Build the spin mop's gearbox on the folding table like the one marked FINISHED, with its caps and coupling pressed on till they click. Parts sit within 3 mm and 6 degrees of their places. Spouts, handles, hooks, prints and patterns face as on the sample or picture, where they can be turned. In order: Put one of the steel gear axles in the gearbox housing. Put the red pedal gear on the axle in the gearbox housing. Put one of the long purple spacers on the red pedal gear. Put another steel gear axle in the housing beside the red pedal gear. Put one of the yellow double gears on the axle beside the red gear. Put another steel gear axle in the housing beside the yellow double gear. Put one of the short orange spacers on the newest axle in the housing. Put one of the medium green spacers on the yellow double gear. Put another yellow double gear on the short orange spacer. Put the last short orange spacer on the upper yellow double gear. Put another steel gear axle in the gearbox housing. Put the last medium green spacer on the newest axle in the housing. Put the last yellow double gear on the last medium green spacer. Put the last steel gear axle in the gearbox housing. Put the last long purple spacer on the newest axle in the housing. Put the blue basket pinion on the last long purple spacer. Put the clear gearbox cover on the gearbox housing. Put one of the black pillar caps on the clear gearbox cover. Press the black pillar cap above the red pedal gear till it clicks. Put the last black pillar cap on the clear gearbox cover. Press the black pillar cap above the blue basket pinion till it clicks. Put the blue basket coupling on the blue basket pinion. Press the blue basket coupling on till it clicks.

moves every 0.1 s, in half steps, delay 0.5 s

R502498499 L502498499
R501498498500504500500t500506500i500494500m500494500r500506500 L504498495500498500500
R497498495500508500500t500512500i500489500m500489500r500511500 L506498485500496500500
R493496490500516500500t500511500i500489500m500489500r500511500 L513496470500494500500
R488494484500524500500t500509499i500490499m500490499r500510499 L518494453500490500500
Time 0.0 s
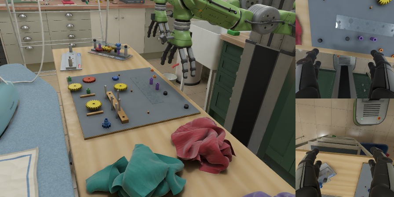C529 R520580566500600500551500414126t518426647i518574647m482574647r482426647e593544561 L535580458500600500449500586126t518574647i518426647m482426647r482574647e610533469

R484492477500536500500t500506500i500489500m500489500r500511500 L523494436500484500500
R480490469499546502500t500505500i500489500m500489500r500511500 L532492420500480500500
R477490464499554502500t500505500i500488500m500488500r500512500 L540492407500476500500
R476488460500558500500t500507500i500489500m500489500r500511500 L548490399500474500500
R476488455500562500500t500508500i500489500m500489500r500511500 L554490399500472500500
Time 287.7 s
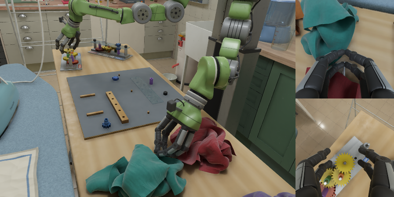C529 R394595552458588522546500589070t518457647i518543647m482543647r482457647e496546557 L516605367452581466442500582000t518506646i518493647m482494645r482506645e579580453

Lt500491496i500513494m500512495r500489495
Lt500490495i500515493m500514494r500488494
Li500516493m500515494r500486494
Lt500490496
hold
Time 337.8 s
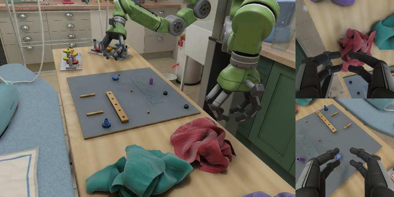C529 R469583491484575436403499524025t518479647i518521647m482521647r482480646e543562566 L560581374500600500400500491017t518516631i518484631m482484630r482516630e581545443

R583512477496500499500
R570516481
R560516484496498499500
R546518489
R534520493
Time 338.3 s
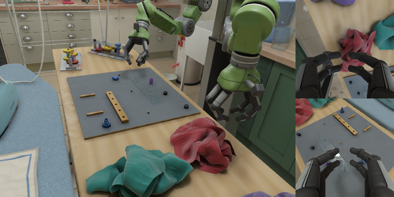C529 R497585481483573434403499524025t518479647i518521647m482521647r482479646e557564575 L560581374500600500400500491017t518516631i518484631m482484630r482516630e581545443

R519518497
R508512499
R504506503
hold
hold
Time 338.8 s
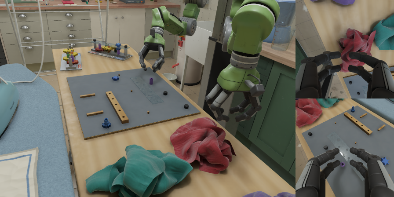C529 R510590477484572432403500523025t518479647i518521647m482521647r482479646e560566582 L560581374500600500400500491017t518516631i518484631m482484630r482516630e581545443

hold
hold
hold
R499500504
hold
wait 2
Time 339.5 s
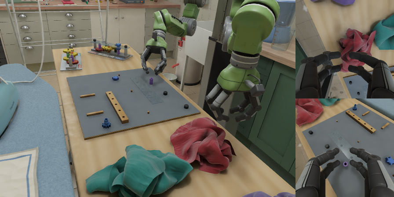C529 R510591477484572432403500523025t518479647i518521647m482521647r482479646e560566583 L560581374500600500400500491017t518516631i518484631m482484630r482516630e581545443

R499506504
R499514504
R502520502
R502522502
R502524502
R499520504
R500514502
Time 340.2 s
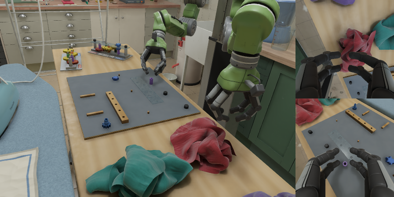C529 R510593477484572432403500523025t518479647i518521647m482521647r482479646e561566583 L560581374500600500400500491017t518516631i518484631m482484630r482516630e581545443

R502508502
hold
hold
hold
Rt500505500i500494500m500495500r500505500
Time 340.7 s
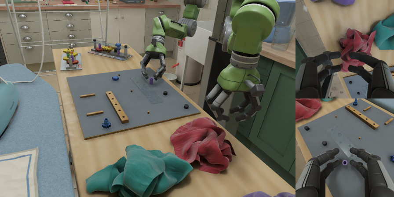C529 R510599477484572432403500523025t518479647i518521647m482521647r482479646e561568584 L560581374500600500400500491017t518516631i518484631m482484630r482516630e581545443

hold
Rt500505500i500494500m500494500
Rt500505500i500494500m500494500r500505500
Rt500505500i500494500m500494500r500505500
Rt500505500i500494500m500494500r500505500
Rt500505500i500494500m500499500r500499500
Rt500505500i500494500m500500499
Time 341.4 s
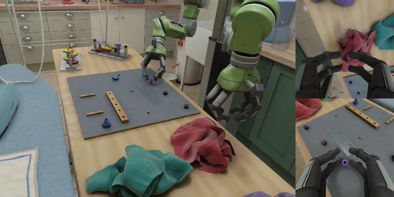C529 R510599477484572432403500523015t518484647i518515647m482516647r482484646e561568584 L560581374500600500400500491017t518516631i518484631m482484630r482516630e581545443

Rt500505500
Rt500502499i500496498m500492498r500507498
Rt500505496i500490494m500486495r500513495
Rt500502498i500495497m500492498r500508498
Rr500507498
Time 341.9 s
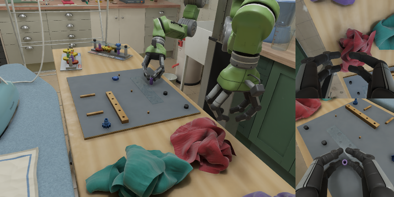C529 R510599477484572432403500523000t518492647i518507647m482513648r482485647e561568584 L560581374500600500400500491017t518516631i518484631m482484630r482516630e581545443

hold
Rm500493497
R500496502
R500488502
R495478503
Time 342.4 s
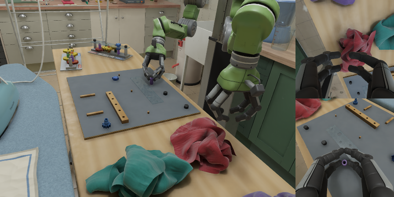C529 R510599477484572432403500523000t518493646i518505646m482512647r482486647e561568584 L560581374500600500400500491017t518516631i518484631m482484630r482516630e581545443

R487470504
R471466505
R452468508
R433472511500498500500
R417476513
